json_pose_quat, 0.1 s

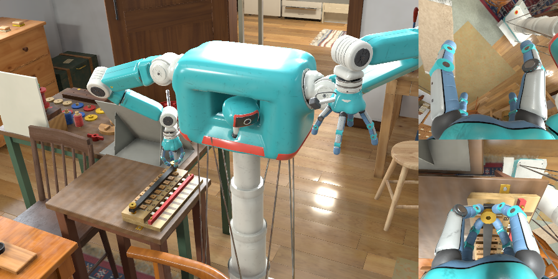R -95 -373 81, 0 0 -100, 68 73 0, 27, tips 0 -20 123, 18 0 123, 0 20 123, -21 0 124. L 269 379 559, 0 0 -100, 1 -100 0, 126, tips 0 73 123, 73 0 123, 0 -73 123, -73 0 123. Base. Camera 1318 573 1162, -76 -41 -50, -45 89 -6
{"right": {"position": [-0.095, -0.373, 0.081], "rotation": [0.002, 0.366, 0.931, 0.002], "gripper": 0.027, "thumb": [0.000, -0.020, 0.123], "index": [0.018, 0.000, 0.123], "middle": [0.000, 0.020, 0.123], "ring": [-0.021, 0.000, 0.124]}, "left": {"position": [0.269, 0.379, 0.559], "rotation": [0.002, -1.000, -0.003, -0.002], "gripper": 0.126, "thumb": [0.000, 0.073, 0.123], "index": [0.073, 0.000, 0.123], "middle": [0.000, -0.073, 0.123], "ring": [-0.073, 0.000, 0.123]}, "base": [0.000, 0.000, 0.000]}

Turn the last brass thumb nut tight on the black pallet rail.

{"right": {"position": [-0.094, -0.373, 0.081], "rotation": [0.002, 0.588, 0.809, 0.001], "gripper": 0.011, "thumb": [0.000, -0.011, 0.120], "index": [0.010, 0.000, 0.119], "middle": [0.000, 0.009, 0.119], "ring": [-0.009, 0.000, 0.119]}}
